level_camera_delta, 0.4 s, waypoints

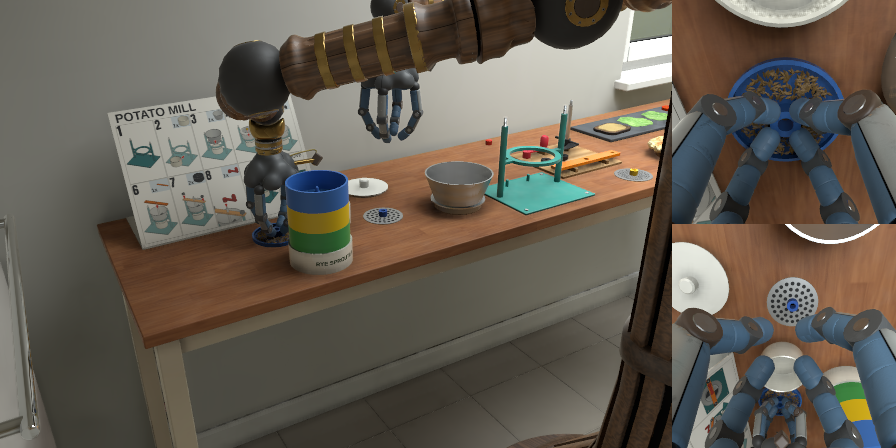R 109 438 1438, 0 100 0, -34 0 -94, 34, tips 0 -27 179, 27 0 179, 0 27 179, -27 0 179. L -165 615 1322, 0 100 0, 92 0 -40, 20, tips 0 21 179, 19 0 179, 0 -19 179, -21 0 179. Base. Camera 642, -2 42 91, 100 4 0

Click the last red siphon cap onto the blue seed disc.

R529507542500500500499t500500500i500500500m500500500r500500500 L504448501500500500485t500488494i483500490m500517491r518500490 B500500500
